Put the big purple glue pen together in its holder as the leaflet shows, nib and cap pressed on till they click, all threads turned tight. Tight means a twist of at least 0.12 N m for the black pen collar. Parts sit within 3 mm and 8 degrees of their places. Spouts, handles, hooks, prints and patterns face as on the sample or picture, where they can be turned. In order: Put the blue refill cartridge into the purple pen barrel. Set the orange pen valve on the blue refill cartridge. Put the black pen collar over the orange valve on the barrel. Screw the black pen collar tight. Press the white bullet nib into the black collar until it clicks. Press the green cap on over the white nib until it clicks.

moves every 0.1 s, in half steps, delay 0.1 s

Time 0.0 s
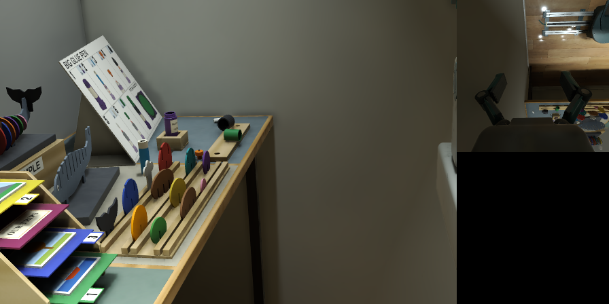C518 R653552691500600500480500402096e647501667

hold
R492500483
R480500456
R456502426
R430506406
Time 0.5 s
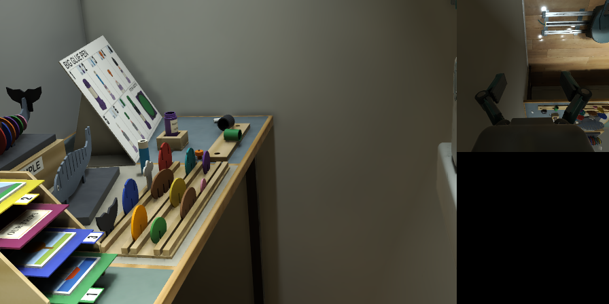C518 R651552687500600500480500402096e646501665

R406510400
R388516403
R376518408
R370520414
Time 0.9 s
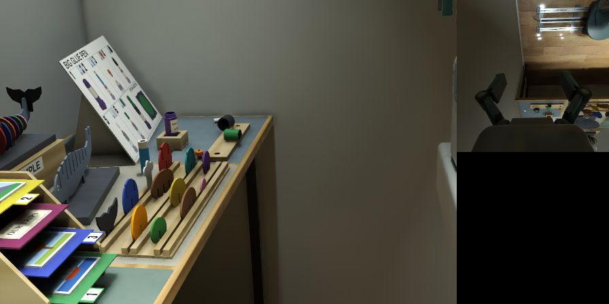C518 R636554671500600500480500402096e634503649

R368522418
R365522419
R364522421
R364522421
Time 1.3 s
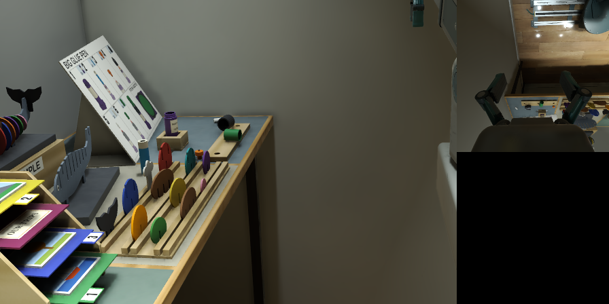C518 R613558657500600500480500402096e614507634

R364522421
R364522421
R364522421
R366522421
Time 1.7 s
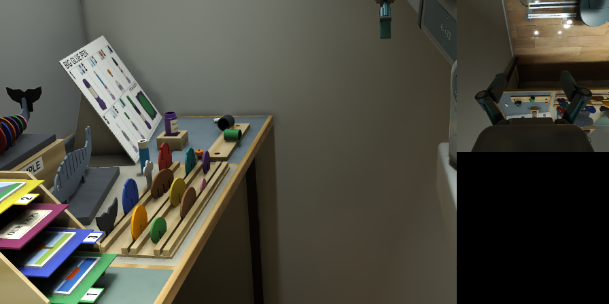C518 R590562643500600500480500402096e594511621

R367524420
R367524420
R365524419
R364522421
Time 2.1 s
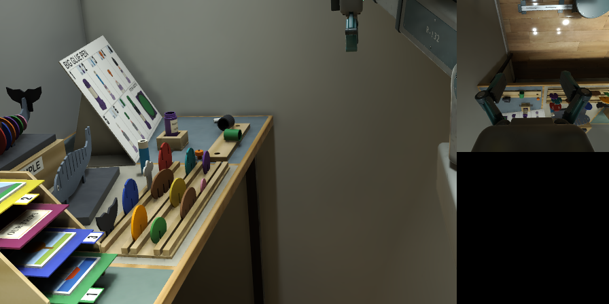C518 R568566630501600500480500402096e575515607

R364522421
R364522421
R364522421
R366522421
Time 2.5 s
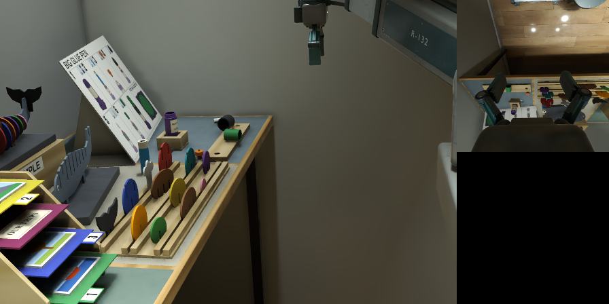C518 R545569616501600500480500402096e556518595

R367522420
R367522420
R365522419
R364522421
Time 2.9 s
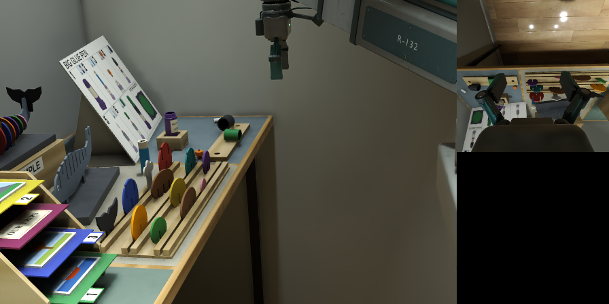C518 R523573603501600500480500402096e537521583

R364524421
R364524421
R364522421
R364522421
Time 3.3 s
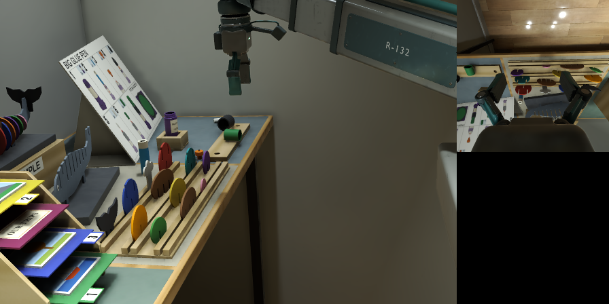C518 R500577589501600500480500402096e518525572

R366522421
R366522421
R372522424
R382520431
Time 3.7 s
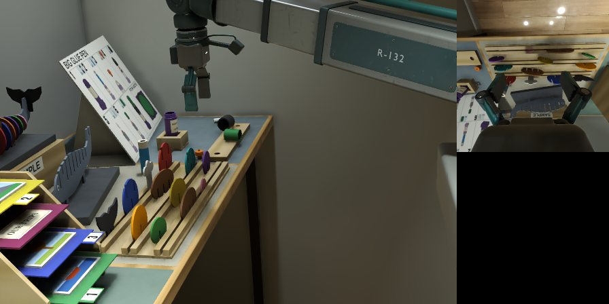C518 R480580578501600500480500402096e498528561

R399516440
R419514451
R445510467
R471506481
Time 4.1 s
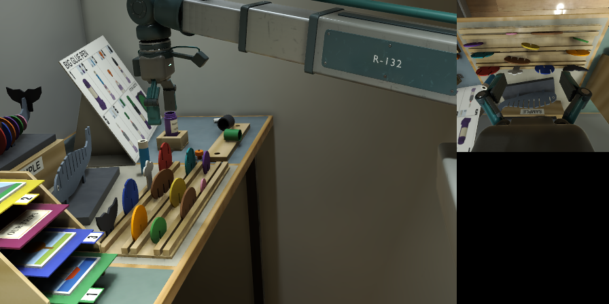C518 R461584566500600500480500402096e482530552

R490500493
hold
hold
R500500500
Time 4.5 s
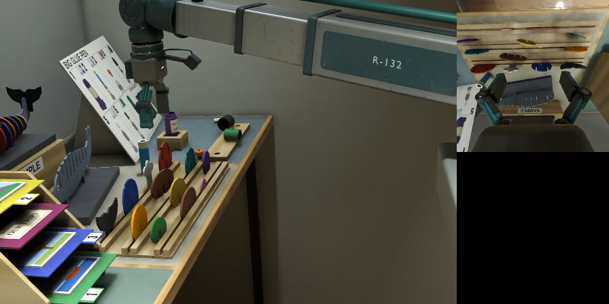C518 R458584564500600500480500402096e479531551

B500499500
B500492500
B500480500
B499466500
B499454500
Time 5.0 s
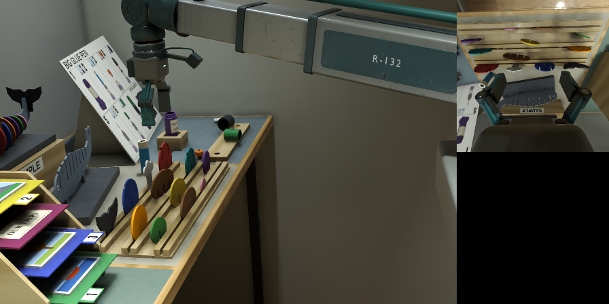C518 R459584569500600500480500402096e480531554

R501500503 B500445500
B499440500
B498437500
B499438500
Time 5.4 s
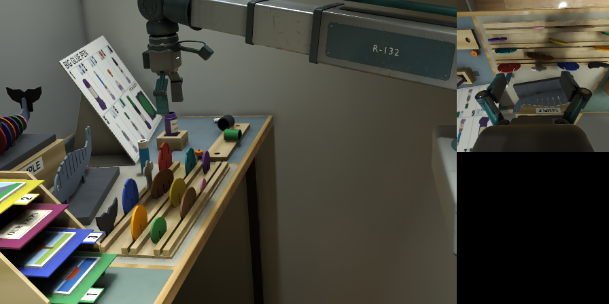C518 R465584593500600500480500402096e484531576

B500442500
B499448500
B499457500
B500469500
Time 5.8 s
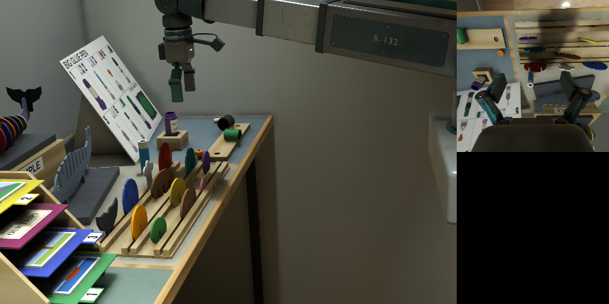C518 R470584617500600500480500402096e490531601

B500483500
hold
hold
hold
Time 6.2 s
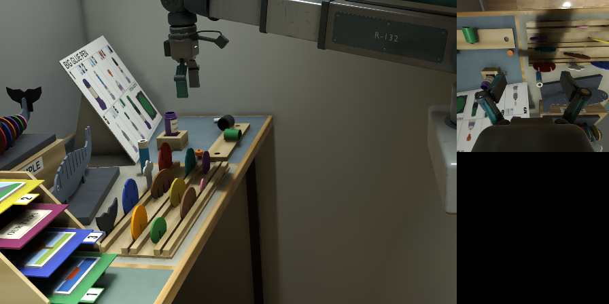C518 R471584623500600500480500402096e492531610

hold
hold
hold
hold
R471508502500500500460
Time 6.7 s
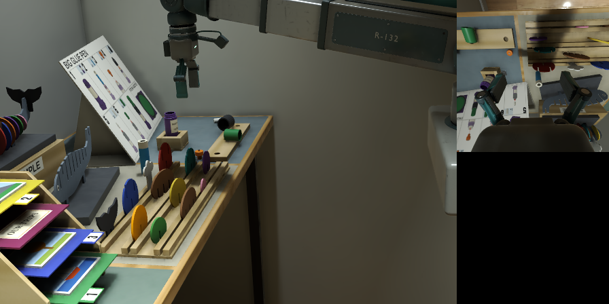C518 R471584623500600500480500402096e492531609

R439518504500500500460
R399532506500500500460
R374542508500500500460
R370552508500500500460
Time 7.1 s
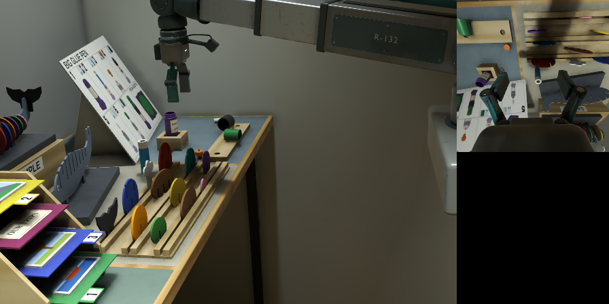C518 R463586624500600500480500402083e484532610

R379558506500500500470
R412560505
R448558503
R478540501
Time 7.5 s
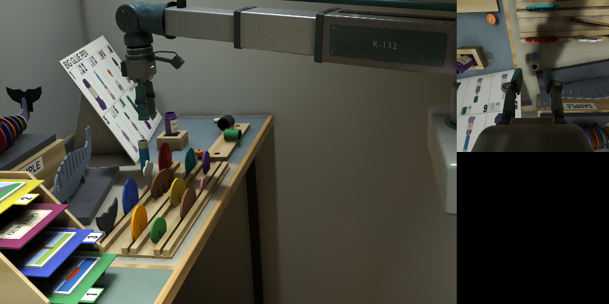C518 R443596625501600500480500402040e465540613

hold
R498506499
hold
hold
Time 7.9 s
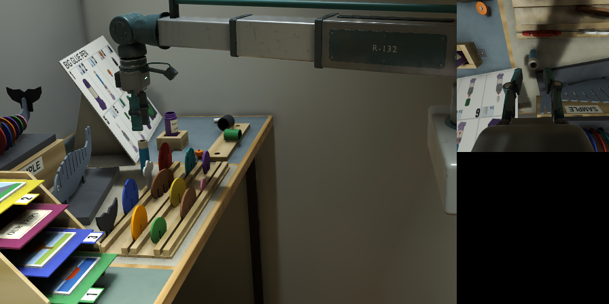C518 R440601625500600500480500402040e462545613

R498520499499500502500
R498540499
R498552499
R500550500
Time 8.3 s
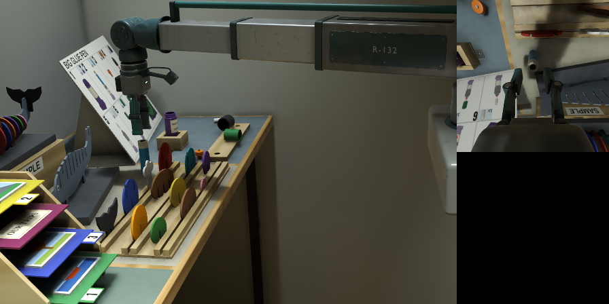C518 R440604625499600500480500402040e462547613

R500536500
R500524500
hold
hold
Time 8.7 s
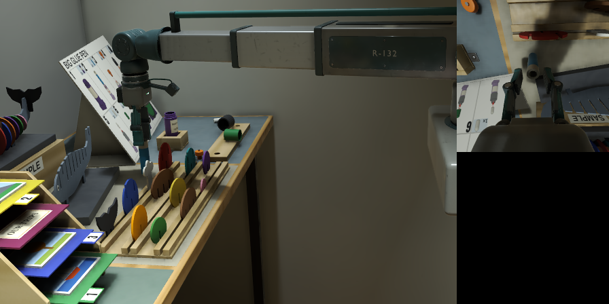C518 R440610625499600500480500402040e462553613

hold
hold
R500500500500500500480
hold
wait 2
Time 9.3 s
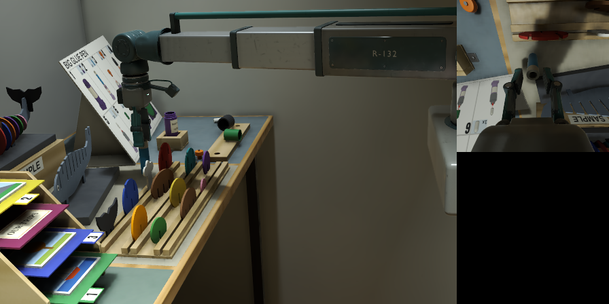C518 R440611625499600500480500402035e462554613

hold
hold
hold
R500500500500500500496
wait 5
R500474500
R501446507500502500500
R508414527500504500500
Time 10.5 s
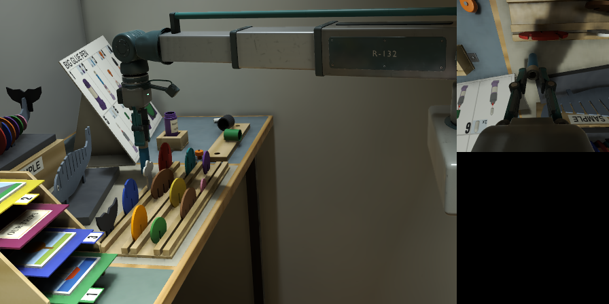C518 R440610625499600500480500402023e462553613

R513400554500508500500
R520402583500510500500
R524414604500512500500
R530430620500512500500
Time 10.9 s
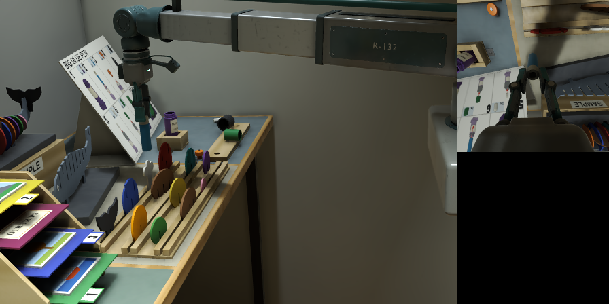C518 R442595632499600500476500403023e463540619

R531442627501512498500
R533452633501512498500
R533460635501512498500
R532472630500512500500
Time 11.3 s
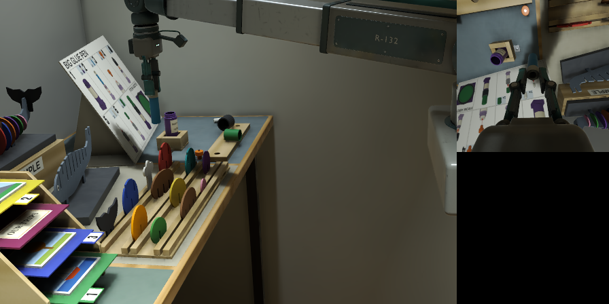C518 R447584653500600500469500405023e467530638

R529486618500510500500
R522506588
R514520558
R507522529503502499500
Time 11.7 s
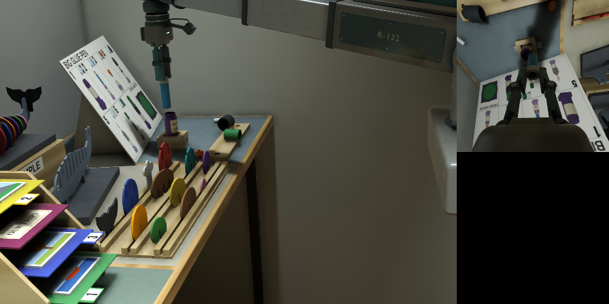C518 R451581673500600499464499407023e470527657

hold
hold
hold
R500500500
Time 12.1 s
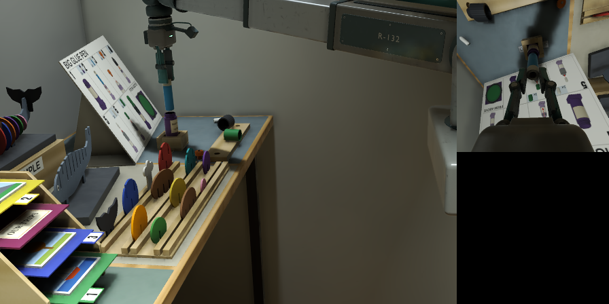C518 R452584677500600500463500407023e471530660

hold
R500504500499500502500
R501508498
R501516498
R498524499499500502500
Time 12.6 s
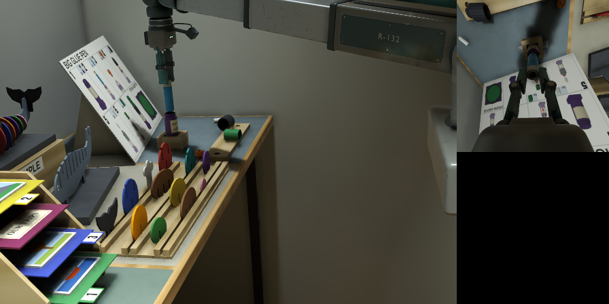C518 R452585676499600500463500407023e471530660

R498536499
R500550500
R500560500
R500568500
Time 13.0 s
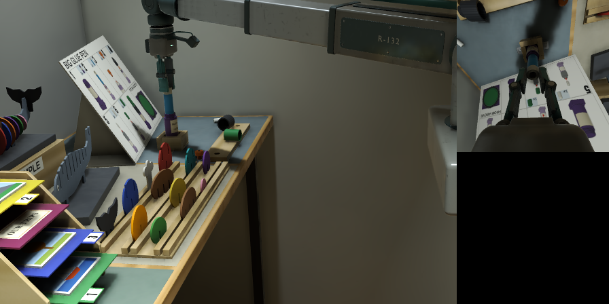C518 R452591676499600500463499407023e471535660

R500566500
R500562500
R500548500
R500536500
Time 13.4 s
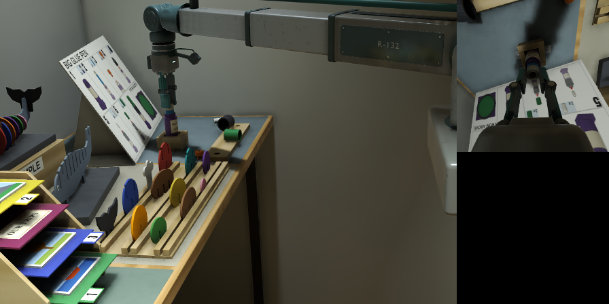C518 R452602676499600500463499407023e471545660

R500522500
R500512500
hold
hold
